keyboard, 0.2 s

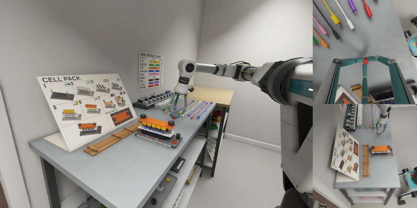R 119 287 786, -16 98 6, -1 6 -100, 13, tips 0 -11 198, 13 7 199, -11 6 199. Base. Camera 325, 1 27 96, 100 -5 0

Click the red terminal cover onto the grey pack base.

> a2 r20 s45 e1 x13
